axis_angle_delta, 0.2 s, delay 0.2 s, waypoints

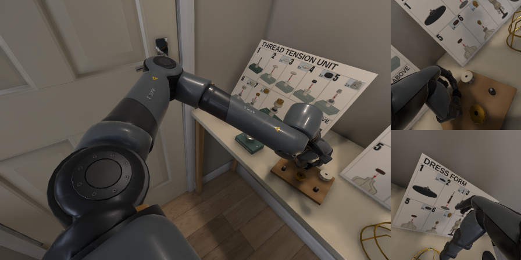R 592 -162 227, 0 0 -100, 88 -48 0, 96, tips 17 -13 122, 29 106 123, 6 107 125, -18 107 121. L 590 70 19, -2 -2 -100, -92 40 1, 6, tips 17 -31 107, 25 -62 109, 6 -44 68, -13 -40 60. Camera 106 62 469, 49 55 -67, 75 -66 0

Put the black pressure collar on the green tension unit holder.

right position: 0.0 -0.1 0.0; rotation: 0.05 -0.01 1.00 0.5
left position: -0.1 0.6 4.6; rotation: 0.33 -0.88 0.33 0.6; gripper: 0.0; thumb: 0.1 -0.5 -0.1; index: 0.0 0.6 -0.2; middle: 0.0 0.0 -0.4; ring: 0.0 -0.1 -0.2
